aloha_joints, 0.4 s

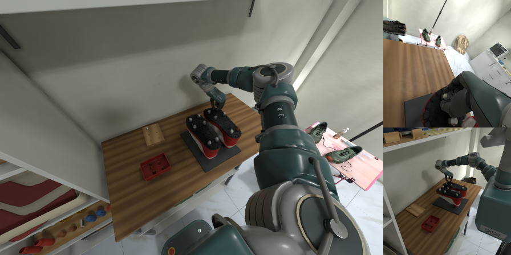R joints 97 49 -116 65 -97 105 -32, 539 -454 192, 0 -1 -100, -71 -71 1, 8, tips 14 31 124, 16 63 126, 7 45 63, -10 43 56, -22 42 51. Torso joints 719. Base. Head -30 49. Camera 123 -44 677, 56 -33 -76, -50 -87 0
[1.685, 0.863, -2.020, 1.132, -1.692, 1.832, -0.557, 0.09, 0.014, 0.031, 0.124, 0.016, 0.063, 0.126, 0.007, 0.045, 0.063, -0.010, 0.043, 0.056, -0.022, 0.042, 0.051, 0.719, 0.000, 0.000, 0.000, -0.525, 0.855]

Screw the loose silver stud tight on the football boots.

[1.804, 1.111, -2.101, 1.597, -2.088, 1.503, -1.125, 0.16, 0.014, 0.026, 0.124, 0.015, 0.068, 0.125, 0.007, 0.044, 0.071, -0.010, 0.040, 0.064, -0.021, 0.040, 0.057, 0.719, 0.000, 0.000, 0.000, -0.525, 0.855]
